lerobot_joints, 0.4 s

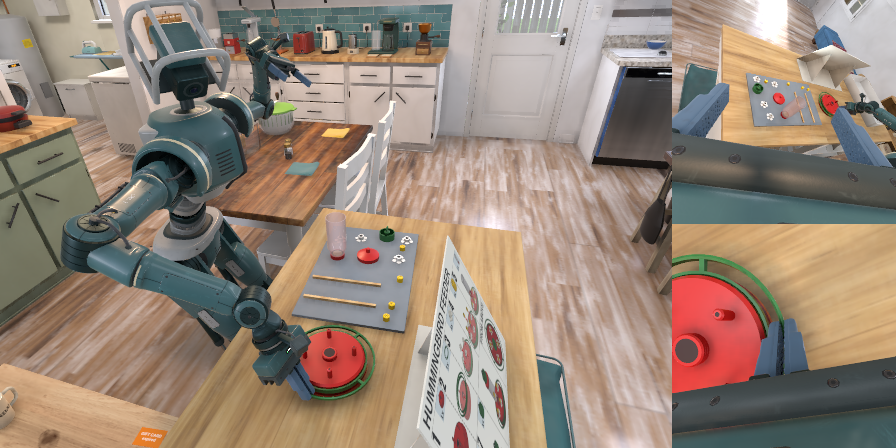R joints 27 96 -52 95 -103 41 33, 413 -592 31, 42 -18 -89, -38 -93 0, 4. L joints 26 77 44 137 -64 79 43, 293 244 439, 71 -59 -38, -49 -80 34, 110. Torso joints 406. Base. Camera 542 -1076 718, -9 84 -53, 100 8 -4
{"right_j1.pos": 27.1, "right_j2.pos": 96.0, "right_j3.pos": -51.8, "right_j4.pos": 95.4, "right_j5.pos": -102.6, "right_j6.pos": 41.1, "right_j7.pos": 32.8, "right_grip.pos": 4, "left_j1.pos": 25.5, "left_j2.pos": 77.0, "left_j3.pos": 43.8, "left_j4.pos": 137.1, "left_j5.pos": -63.8, "left_j6.pos": 79.3, "left_j7.pos": 42.9, "left_grip.pos": 100, "t1.pos": 405.8, "forward.pos": 0.0, "left.pos": 0.0, "turn_left.pos": 0.0}

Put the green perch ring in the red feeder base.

{"right_j1.pos": 26.8, "right_j2.pos": 95.7, "right_j3.pos": -51.9, "right_j4.pos": 95.2, "right_j5.pos": -102.9, "right_j6.pos": 40.7, "right_j7.pos": 33.0, "right_grip.pos": 0, "left_j1.pos": 25.5, "left_j2.pos": 76.9, "left_j3.pos": 43.8, "left_j4.pos": 137.1, "left_j5.pos": -63.8, "left_j6.pos": 79.3, "left_j7.pos": 42.9, "left_grip.pos": 100, "t1.pos": 405.8, "forward.pos": 0.0, "left.pos": 0.0, "turn_left.pos": 0.0}
